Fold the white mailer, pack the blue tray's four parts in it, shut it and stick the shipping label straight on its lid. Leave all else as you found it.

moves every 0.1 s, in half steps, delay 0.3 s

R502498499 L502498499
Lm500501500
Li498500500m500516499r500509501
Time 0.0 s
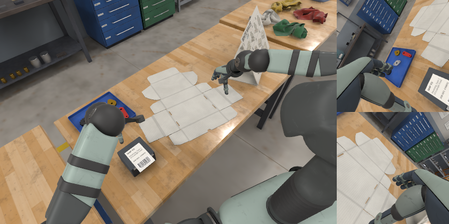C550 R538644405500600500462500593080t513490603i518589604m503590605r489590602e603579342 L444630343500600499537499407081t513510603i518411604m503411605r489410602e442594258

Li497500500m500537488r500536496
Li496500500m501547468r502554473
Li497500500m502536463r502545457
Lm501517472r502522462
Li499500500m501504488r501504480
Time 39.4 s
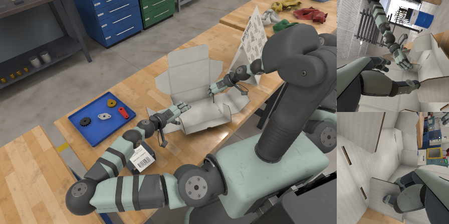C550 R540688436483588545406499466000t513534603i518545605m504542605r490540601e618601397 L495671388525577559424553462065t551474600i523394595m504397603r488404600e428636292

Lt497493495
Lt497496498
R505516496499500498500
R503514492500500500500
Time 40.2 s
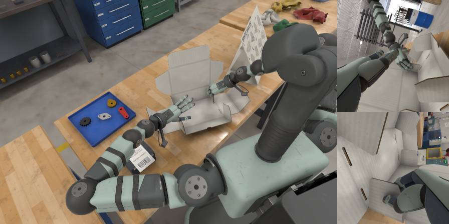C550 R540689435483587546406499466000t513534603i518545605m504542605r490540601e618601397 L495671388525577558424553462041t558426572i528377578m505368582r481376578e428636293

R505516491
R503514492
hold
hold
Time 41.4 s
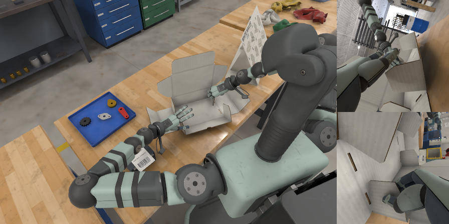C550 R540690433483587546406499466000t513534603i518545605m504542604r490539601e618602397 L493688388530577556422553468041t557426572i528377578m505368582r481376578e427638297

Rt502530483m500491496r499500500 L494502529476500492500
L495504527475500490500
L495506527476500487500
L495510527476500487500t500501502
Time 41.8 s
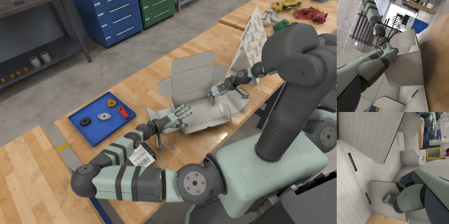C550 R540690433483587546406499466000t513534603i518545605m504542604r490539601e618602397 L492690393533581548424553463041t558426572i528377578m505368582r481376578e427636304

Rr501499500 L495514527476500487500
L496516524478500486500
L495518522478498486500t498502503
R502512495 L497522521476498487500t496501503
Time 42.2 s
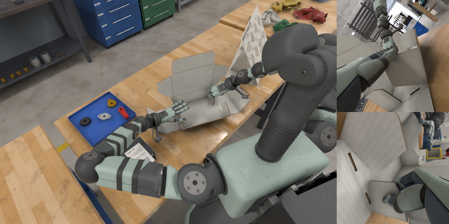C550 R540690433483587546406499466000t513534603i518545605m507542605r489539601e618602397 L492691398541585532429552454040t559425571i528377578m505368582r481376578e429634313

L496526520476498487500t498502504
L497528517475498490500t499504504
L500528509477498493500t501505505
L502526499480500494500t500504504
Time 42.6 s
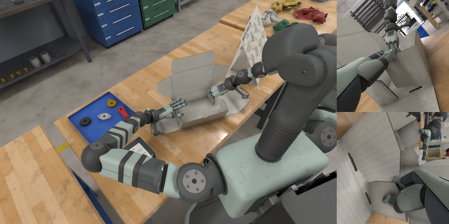C550 R540690433482587546406499466000t513534603i518545605m507542605r490539601e618602397 L491694403551584517435551444039t556424571i528377578m505368582r481376578e430634321

L501524493485500496500t502506506
L503524492488500499500t503507506
Lt504508507
Lr499502503
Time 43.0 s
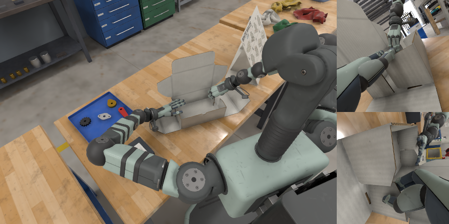C550 R540690433482587546406499466000t513534603i518545605m507542605r490539601e618602397 L491697405557582504438546436037t554423570i528377578m505368582r481376578e432636327

Rm498490495 Lt503509507r498502504
Lt503507506
Rt501523488i498486493m499492495 Lt503508506r497504505
R501508497t501508497i499495498m503498499 L502522490t504509506r497505507
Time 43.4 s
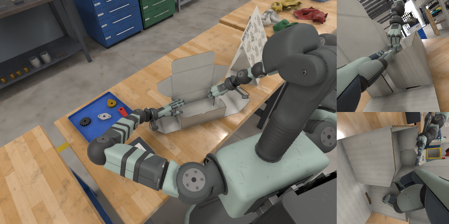C550 R540690433482587546406499466000t513534603i518545605m506542605r490539601e618602397 L491697405557582502439545435038t556423571i528377578m505368582r482374576e432637328

R501506497t501500500i499500500m505501500r500501500 L502522490t504509506
R500504496t501500500i499501500m503501500 Lt504509506r497505506
R501500497t501500500m502501500r500501500 Lt504509506
R501494497t500500499i501501500m501501500r500502500
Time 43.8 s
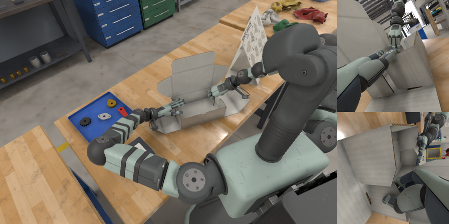C550 R541691433483587546406499466000t513533603i519546605m504542605r490539601e618602397 L491696405557582503439545435040t556425572i528377578m505368582r481374577e432637328

R501484497t500498500i500503500m501504500r500504500 Lt504509506
R499460498t500493500i500508500m501510500r500507500
R502436499498500501500t499488501i500512500m499511500r500515501 Lr497503503
R519428502493500503500t499488500i500512500m498513500r500517501
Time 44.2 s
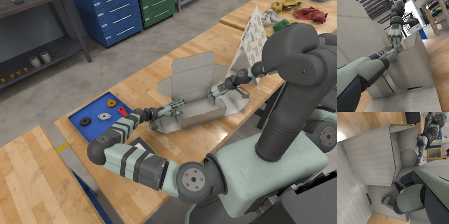C550 R541690433483588545406500466002t513531604i519547605m507544605r490541601e618601397 L491696405557582502439545435041t558426572i528377578m505368582r481376579e432636328

R541436502483498506500t500489500i500510500m498510500
R571460505472498511500t500494500i499506500m498508500r500510500e575522481 Lr497502502
R597488507463498516500m498505500 Lt502508507r497501502
R606500509459496516500 Lr498501501
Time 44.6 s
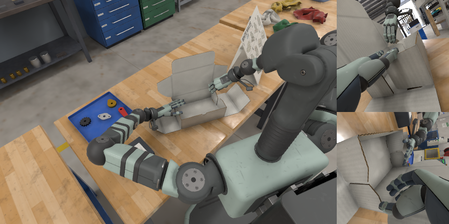C550 R544677433481589541406496465026t512520604i519559605m506557605r490557602e623596391 L491696405558582502439545435041t558426572i528377578m505368582r481377580e432636328

R604502508457496516500
R601504507457496516500
R598510506460496515500
R571528504471498509500
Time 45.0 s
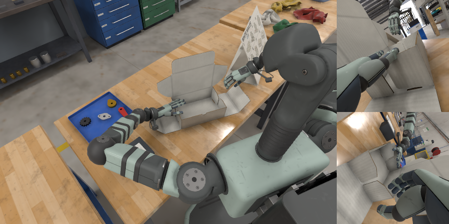C550 R564673434470594515409476467036t513515604i518564605m504563605r490564602e640603388 L491696405557582502439545435042t559427573i528377578m505368582r480376579e432636328

R538542500484498503500
R514528498 Lr499501502
R501508497498500501500
hold
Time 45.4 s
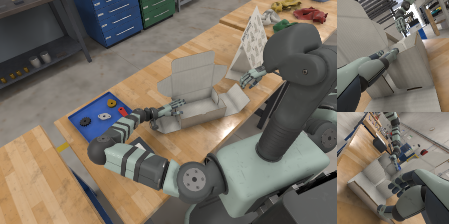C550 R583678435461592490412460473036t513515604i518564605m504564605r490564602e649615387 L491696405557582502439544435041t558426573i528377578m505368582r480376578e432636328

R497498499
R497500499t500502500i500499500m500498500r500498500 Lt502508506r498504505
R490512494t500505500i500495500m500495500r500495500
R480526487 Lr498504505
R476532487t500504500i500495500m500495500r500495500
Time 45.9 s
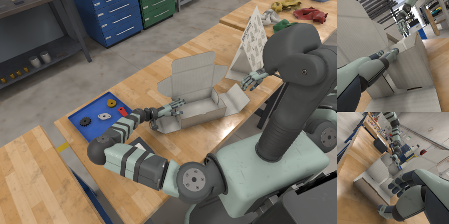C550 R584680434461591488413459474036t513515604i518564605m504564605r490564602e650618388 L491696405557582502439545435041t558427573i528377578m505368582r481374576e432636328

R474532488t500504500i500495500m500495500r500495500 Lr498503504
R476528492i500496500m500495500r500495500 Lt502508507
R480522494t500503500i500495500m500495500r500495500
R487516495t500504500i500495500m500495500r499495500
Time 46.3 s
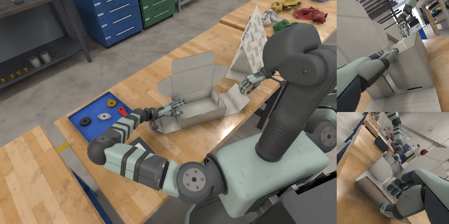C550 R580685433461591488413459474026t513520604i518559605m504559605r490559602e648619390 L491696405557582502439545435041t557426573i528377578m505368582r481375578e432636328

R492510497i500495500m500495500r499495500 Lr498504505
R495504498t500504500i500495500m500495500r500495500
Rt500504500i500495500m500495500r500495500 Lt502507505
R499500498t500504500i500495500m500495500r500494500
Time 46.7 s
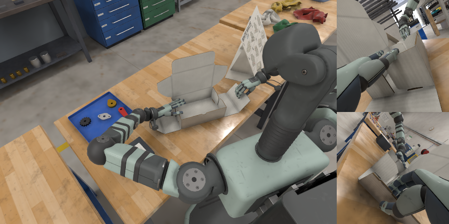C550 R576690431461591488413459474017t513523604i518553605m504553605r490553602e646621392 L491696405557582502439545435042t558427573i528377578m505368582r481375578e432636328

Rt500504500i500495500m500495500r500494500 Lr497504505
Rt500504500i500495500m500495500
Rt500504500i500496500
Rt500506498i500496498m500498498r500497500 Lr498505505
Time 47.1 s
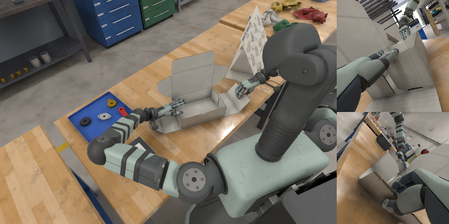C550 R576691431461591488413459474006t513528604i518547605m504547606r489547602e646621393 L491696405557582503439545435041t557427573i528377578m505368582r481375578e432636328

Rt502519492i499490495m500495496r500495500
Rt504529484i498484491m501492494r501493497 Lt503507505
R496496497501500497500t504532482i498483491m501491495r502493496
R487480495504502485500i498483491m500491495r502492496
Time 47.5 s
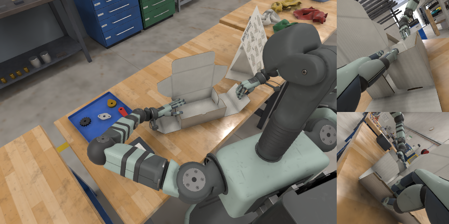C550 R576691431461591488413459474001t513530605i518543606m504543606r489543603e646621393 L491696405557582503439545435041t557427573i528377578m505368582r481376579e432636328

R474464492507502472500m499491496r502493497 Lt502507506r498501502
R462456490510500466500
R455456489512500461500e444424494 Lr498501502
R452460488513500458500 Lt502507506
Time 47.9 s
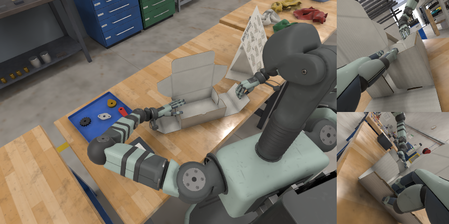C550 R575690431465593489411463474000t513532604i518542605m504542604r489542603e645618392 L491696405557582502439545435041t558426572i528377578m505368582r481378580e432636328

R449462487511502459500
R449466487509502464500 Lr498504505
R449470487508500471500r501491495
R449472487508500474500
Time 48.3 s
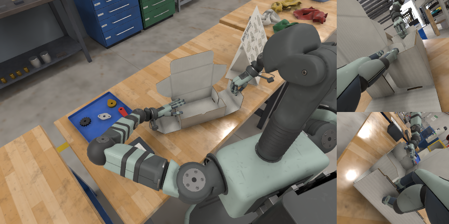C550 R567681428493600498405493471000t513532604i518542605m502542605r490542603e633601391 L491696405557582503439545435041t558427573i528377578m505368582r480375577e432636328

R447474488508500474500 Lr498504505
R445478487508500476500
R445482487507502479500t504529484m503490494r503490495 Lr498505505
R445486487506502484500 Lr498505506
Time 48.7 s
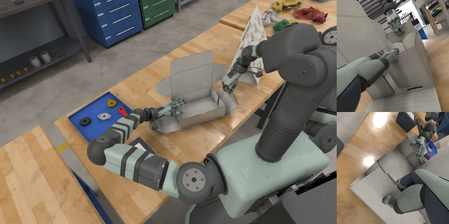C550 R557674425518598505406518472000t513533603i518542605m502543605r489543604e616589388 L491696405557582503439545435042t558427573i528377578m505368582r480375577e432636328

R442490486505500487500
R442496486505500487500 Lt502507505
R444500485504500489500 Lr499503504
R464500491502502495500 Lr499503504
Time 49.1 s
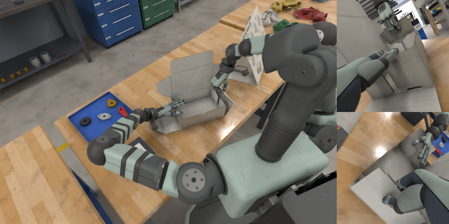C550 R546670422534593510410536474000t513533603i518542605m501542605r490543603e600584384 L491696405557582502439545435041t558426573i528377578m505368582r480377580e432636328

R485500496 Lt502506506
Lt501506505
Lr498505505
Rt503526487i498486493r500493496
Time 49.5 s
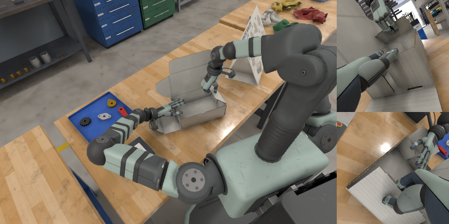C550 R537670420543589512414545475000t513532603i518542605m502542605r491543603e588584382 L491696405557582503439545435041t557426572i528377578m505368582r481375578e432636328

R501496502499498507500t501512496i499494497m501496498r500497498 Lt500505505
R513490505497498512500t500499500i499500500m500501500r501500500 Lt500505506
R529486508493500519500i500501500r501500500
R539486512493502523500t500499500r501500500 Lt499505506
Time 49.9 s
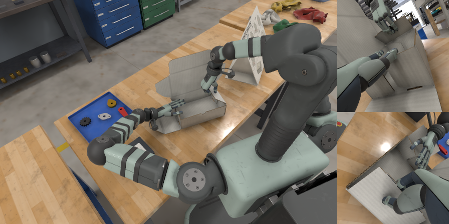C550 R537670419543589512414545475000t513532604i518542605m502542605r490543603e587584382 L491696405557582502439545435041t557426572i528377578m505368582r481377580e432636328

R549484514492500526500i500501500m500501500r500501500
R552482515492500529500t500499500i500502500m499503500r500503500 Lt502507506r499502503
R552482515492500529500t500495500i500507500m499508500r500507500 Lt503507506
R553482512492500529500t500490500i500511500m500511500r500512499 Lr499501502
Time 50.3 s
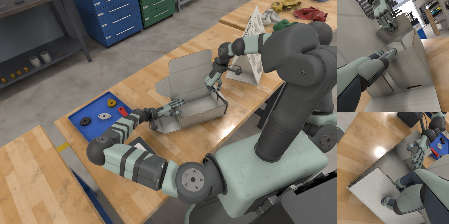C550 R541668421532594509410534474001t513529604i518543605m501543605r491544604e599584384 L491696405558582502439545435039t555424572i528377578m505368582r481378580e432636327

R550482511488500539500t500489500i500513500m501513500r500512499
R548488512485500552500t500488500i500513500m501511500r500512499e618572514 Lr498502502
R561500515484504559500t500489500i500512500m500510500r500507499 Lt502506505
R576512519484508559500t500491500i500510500m501510500r499509499 Lr497503503
